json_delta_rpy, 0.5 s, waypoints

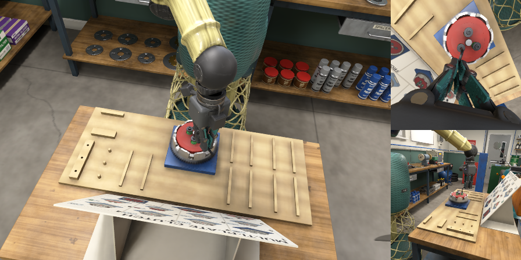R 713 68 149, 3 1 -100, -67 74 -1, 4. Camera 1171 104 752, -62 -8 -78, -23 97 8

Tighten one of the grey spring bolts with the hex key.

{"arm": {"position": {"x": 10.5, "y": -28.9, "z": 1.0}, "rotation": {"roll": -0.6, "pitch": -0.5, "yaw": -41.9}, "grip": 0.00}}
